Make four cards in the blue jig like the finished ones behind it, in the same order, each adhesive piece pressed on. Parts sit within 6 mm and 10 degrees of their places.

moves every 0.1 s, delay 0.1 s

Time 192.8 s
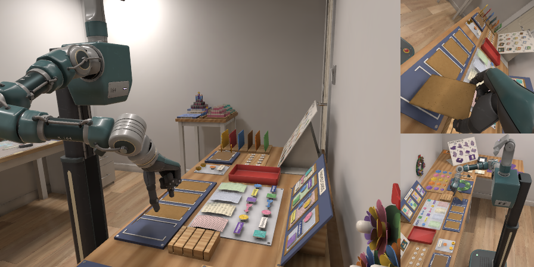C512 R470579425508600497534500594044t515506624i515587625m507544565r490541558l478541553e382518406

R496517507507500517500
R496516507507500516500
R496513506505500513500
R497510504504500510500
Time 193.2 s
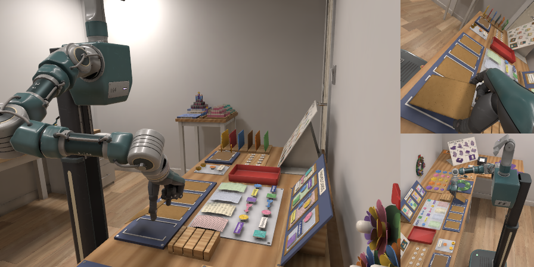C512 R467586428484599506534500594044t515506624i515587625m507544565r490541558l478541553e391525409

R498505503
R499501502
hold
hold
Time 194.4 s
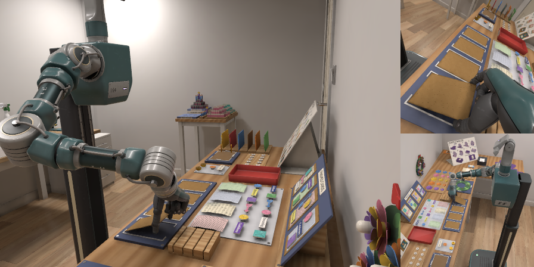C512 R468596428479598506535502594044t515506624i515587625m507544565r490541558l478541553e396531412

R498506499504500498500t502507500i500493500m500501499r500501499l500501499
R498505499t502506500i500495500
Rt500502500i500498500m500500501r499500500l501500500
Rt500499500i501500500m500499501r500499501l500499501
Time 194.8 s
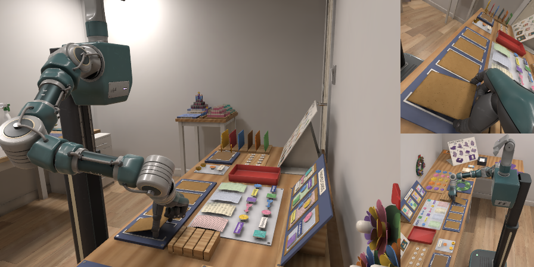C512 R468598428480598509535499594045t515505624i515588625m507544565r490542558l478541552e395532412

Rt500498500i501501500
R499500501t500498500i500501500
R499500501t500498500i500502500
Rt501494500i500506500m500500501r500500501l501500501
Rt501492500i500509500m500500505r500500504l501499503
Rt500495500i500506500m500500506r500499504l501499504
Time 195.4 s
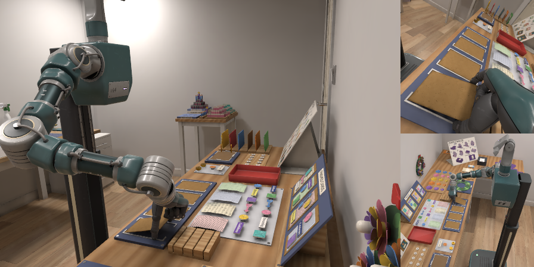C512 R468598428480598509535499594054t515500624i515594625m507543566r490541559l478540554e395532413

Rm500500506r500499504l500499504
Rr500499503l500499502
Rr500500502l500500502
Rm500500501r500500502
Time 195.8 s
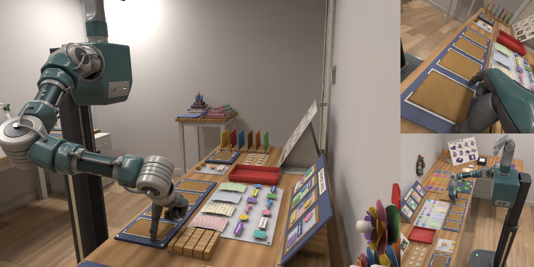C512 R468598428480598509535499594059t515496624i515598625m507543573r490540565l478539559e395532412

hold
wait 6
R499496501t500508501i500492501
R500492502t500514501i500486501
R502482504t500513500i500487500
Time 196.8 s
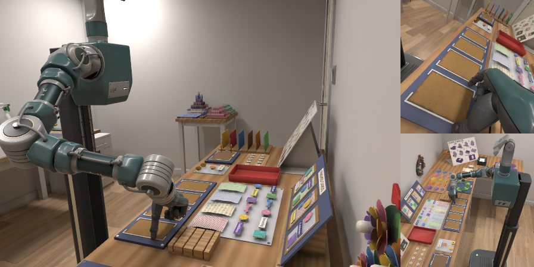C512 R468596428480598509535499594044t515506625i515587626m507543574r490540566l478539559e395531412

R506474509t500510500i500490500
R517481522498500499500t500500499i500499500
R529493537496499498500t500505500i500494500m500500498r500501499l501500499
R535500545496499498500t500503500i500496500m499500500r500501500l501500500
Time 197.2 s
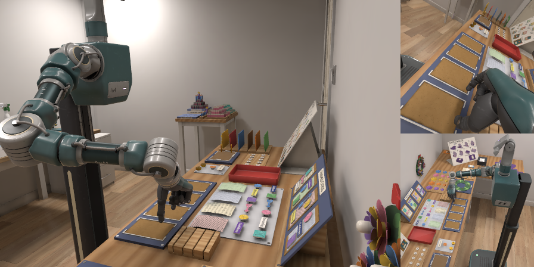C512 R475589436481598506534501594036t515511624i515581626m507543573r490540566l479539559e399532413

R535502545496500498500t500504500
R534502544495500498500t500502500i500497500m500500501
R534502544495500497500t500506499i500493499m500500498r500500498l500500498
R534502545496500497500t500501500i500499500m500500501r500500501l500500501
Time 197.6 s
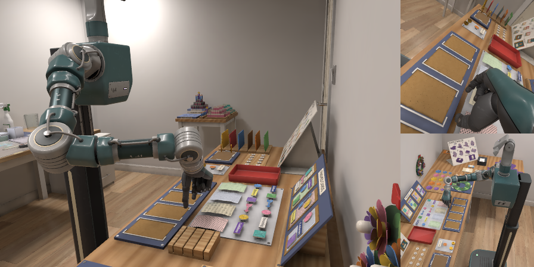C512 R491591458485599498534507594026t515518624i515574625m506543573r490540565l479539558e412539420

R535502545496499498500i500503500r500500501l500500501
R535502544495499498500
R534502544495500497500
R534502544496500497500
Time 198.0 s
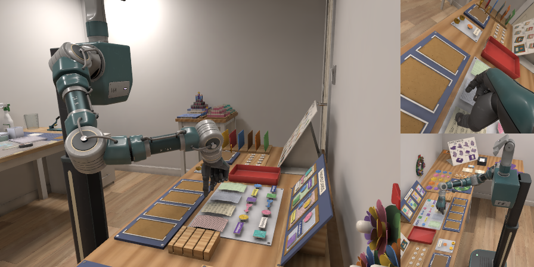C512 R506592477488599491534512593029t515516624i515578625m506543575r490540566l479539560e428543431

R534502544496500498500
R534502544496500497500
R533502543496499497500
R528501536496499498500
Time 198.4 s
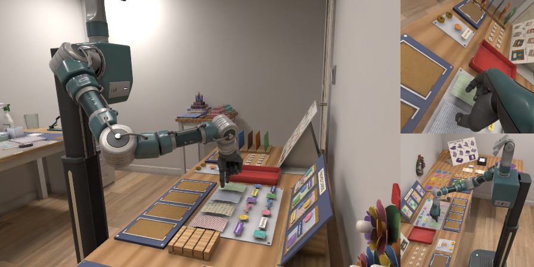C512 R520593496491599485533517593029t515516624i515578625m506543575r490540566l479539560e443544445

R521501528497500498500
R510500515
R502499505
hold
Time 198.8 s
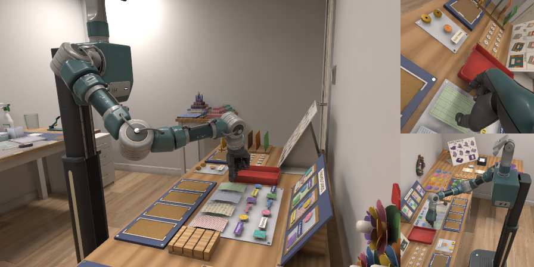C512 R524593501493598483534518592029t515516624i515578625m506543575r490540566l479539560e449543451

hold
R500506501
R500511501
R499512501
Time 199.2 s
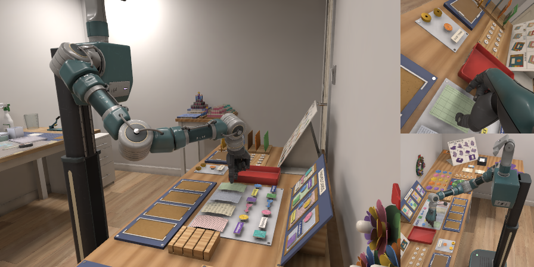C512 R524596501493598484534518592029t515516624i515578625m506543575r490540566l479539560e449543452

R499509500
R498505499
R497501498
R498498498
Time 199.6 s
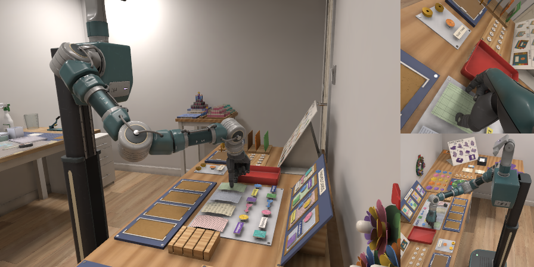C512 R524598500493598484534518592030t515516624i515578625m506543575r490540566l479539560e448544452

R499496499
R499494500
R498494499
R498494498i499498500
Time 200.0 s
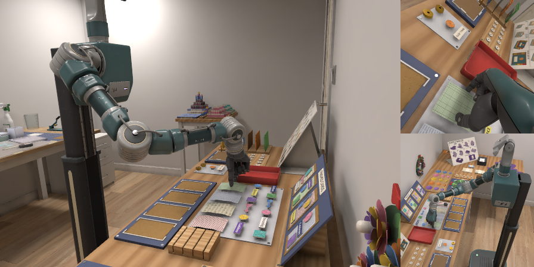C512 R524596499493598484534518592030t515516624i515579625m506543575r490540566l479539560e447544451

R498495498t500503500i499499500
Rt500505500i500496500m500500499r500500499
R499500500t501507499i501495499m500500497r500500497l500500498
Rt500503500i500495500m500501500r499500500l500499500
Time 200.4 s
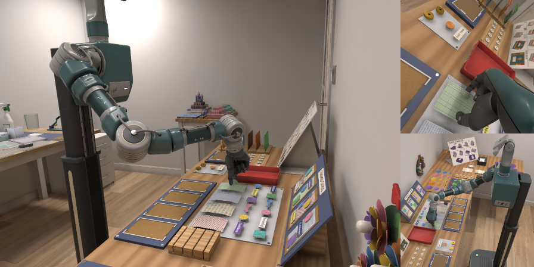C512 R523595499493598484534518592023t515521624i515575625m506543573r490540565l479539559e447543450

R500501501t500503500i500496500r500500501l500500501
R500501501t500502501i500496501
Rt500503500i500495500m500500501
R500501503t500504500i500495500
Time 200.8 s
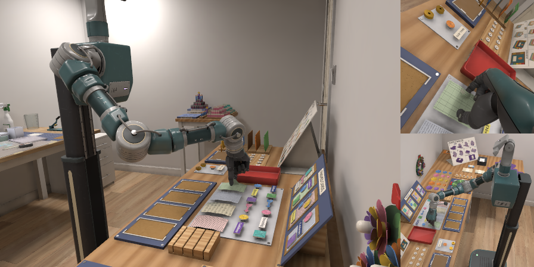C512 R523596498493598484534518592018t515524624i515570626m506544574r490540566l479539560e447543450

R500501504t500504500i500494500
R501500505t500504500i500495500
R501500505t500504500i500494500
R501500504t499504500i500494500
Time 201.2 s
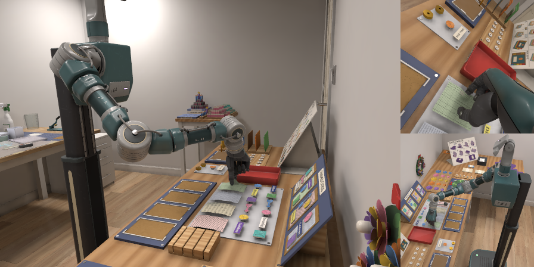C512 R524596500493598484534518592009t515529624i515563626m506544574r490540566l479539560e448543451

R500500504t500504500i501494500
R500500504t500504500i501494500
R500500504t500504500i501494500
R500500502t500504500i500494500
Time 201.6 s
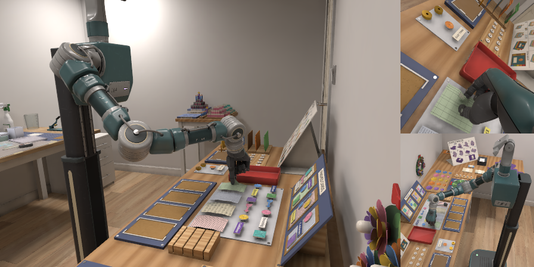C512 R524596501493598484534518592001t515534624i516556626m506544574r490540566l479539560e448543452

Rt500504500i501494499
Rt500505500
Rt500505500
Rt500501500i500499500
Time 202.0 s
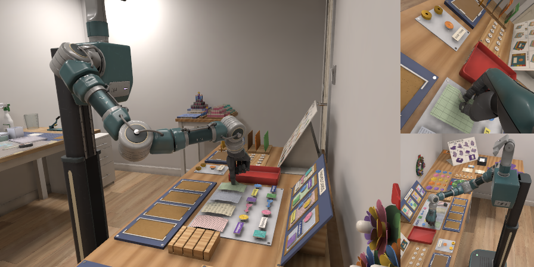C512 R524596501493598484534518592000t515538625i517552626m506544574r490540566l479539560e448543452

Rt500504498i500494498m500500498r500500499l500500498
Rt500505498i501492497m500500497r500500497
R499499501t500507498i501492497m500500497l501500497
R499498501t501507498i501494498m500500497r500500497
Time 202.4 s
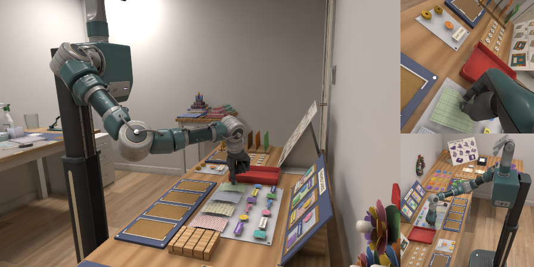C512 R524596501493598484534518592000t515538624i517550625m506544572r490540563l479539558e448543452

R499496501m500500497r500500497l501501498
R499494500t501506498i501493498m500500497l500500498
R499492499m500500497r500500497l500500498
R498489497
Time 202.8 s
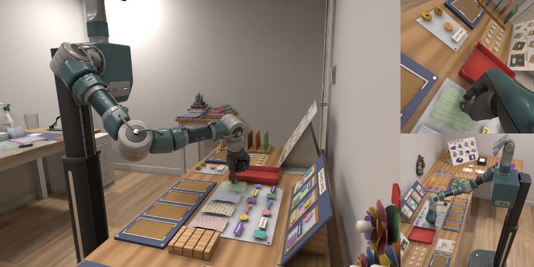C512 R524594500493598484534518592000t515539624i517550625m506544568r491540560l479539555e448543451

R497485495m500501497r499501498l500501498e501493490
R495482492e500492488
R493478489
R489477488
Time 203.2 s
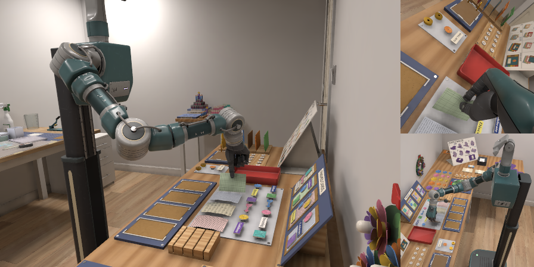C512 R522585496493598484534518592000t515538624i517550625m506545565r490541558l478541553e447540446

R478484486499502500500
R466494485499503501500
R460500484500503501500
R460501485500503500500
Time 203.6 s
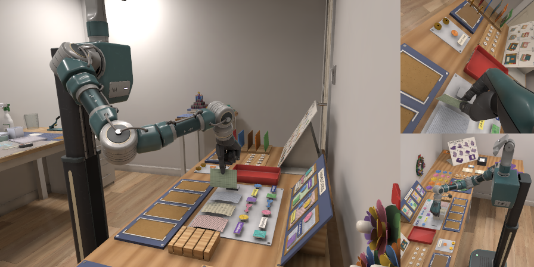C512 R508583488492598483538518591000t515538624i517550625m506545565r490541558l478541553e437542436

R460501485500504500500
R461501485500504500500
R461501485500504501500
R460502485500503501500
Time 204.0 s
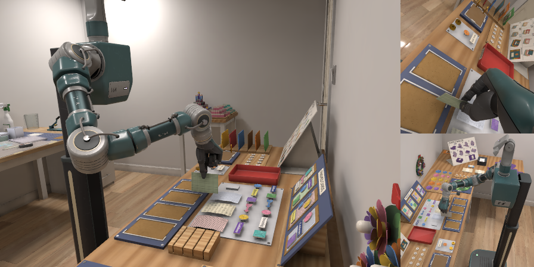C512 R493583481492598484542518589000t515538624i517550625m506545565r490541558l478541553e420542426

R460501484500503501500
R462501485500503500500
R467501487500503500500
R473501491500503501500
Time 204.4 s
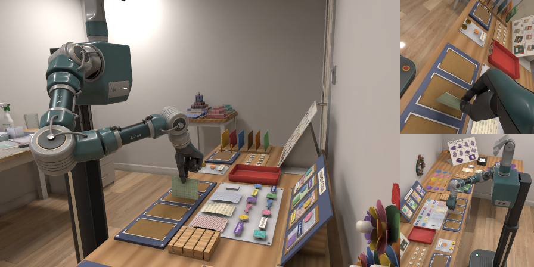C512 R476584473491598485547518587000t515538624i517550625m506545565r490541558l478541553e404538418

R485500495
hold
hold
hold
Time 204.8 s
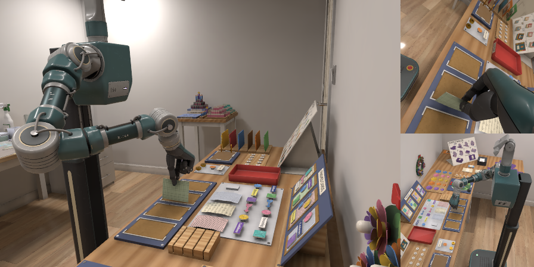C512 R474584472490598485548518586000t515538624i517550625m506545565r490541558l478541553e400536416

R502504506i501495498r500501500
R504509511t501506499i501496499m500499501
R505509513t501505499m500499502r500500501l500500501
R506506514t501504499i500496499
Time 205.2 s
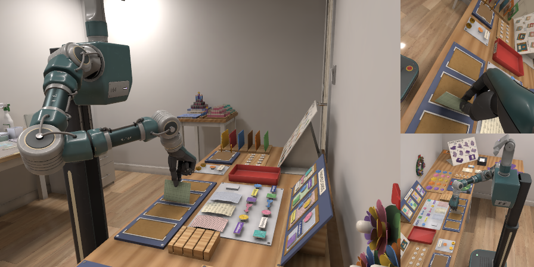C512 R475586476490598485547518586000t515539624i517551626m506544566r490542559l478541553e402539419

R505507513t501503499i500496499m500500502r500500502
R504508512l501500501
R503509511m500500502
R502510510r500500501l501499501
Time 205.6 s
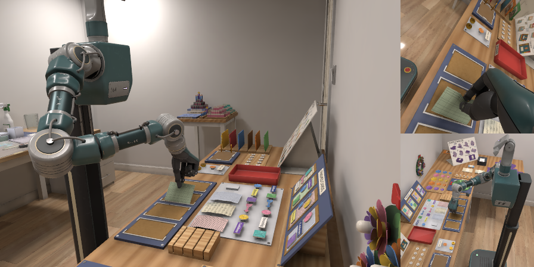C512 R477591481490598485547518586000t515538625i517551625m506544569r490542561l479540555e405543422

R502511508
R502510506500500499500i501497499l500500501
R501509504
R500508503t501503499m500500501r500500501
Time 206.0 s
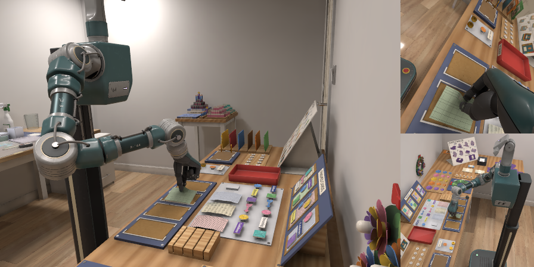C512 R478595483490598485548518586000t515538624i517551625m506544569r490541561l478540556e405545424

R500506503i500497499
R500504502
hold
hold
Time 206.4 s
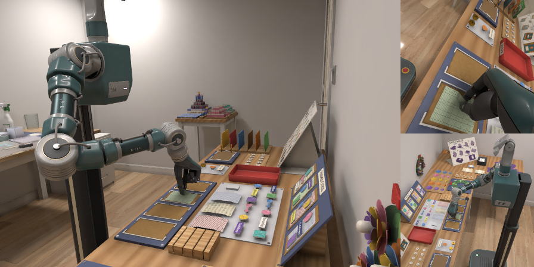C512 R478596483490598485548518586000t515538624i517551625m506544570r490541562l478540556e405545425

hold
R499500502499498500500
R499500503501496499500
R499499501506497496500
R498499498512499494500
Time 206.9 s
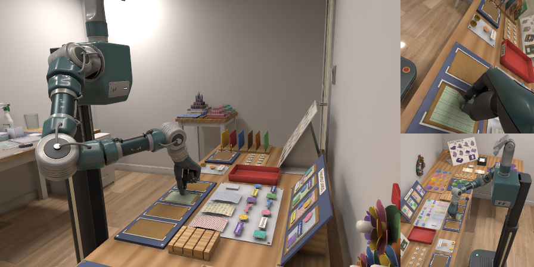C512 R478596484493599488545514588000t515538624i517551625m506544570r490541562l478540556e404545424

R497501497515500492500
R497502497514500491500
R498504498509500494500
R500506500
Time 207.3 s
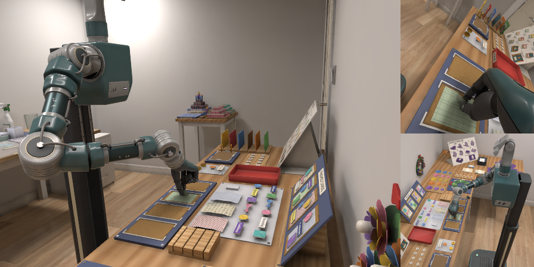C512 R477597483503600508545492589000t515539624i517551625m506544570r490541562l478540556e395543422

hold
hold
hold
Rt500502499
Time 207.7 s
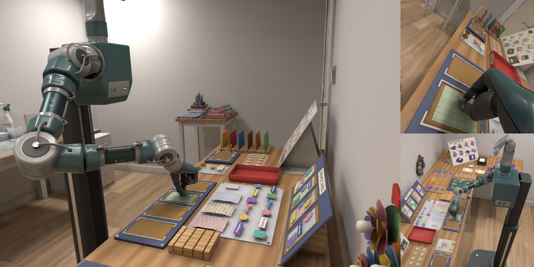C512 R478598483503600508545491589000t516538624i517551625m506544570r490541562l478540556e395543422

R499503502t500501500i500499500
R499504502t500499500i500501500
Rt500498500i500501500
Rt500497500i500502500
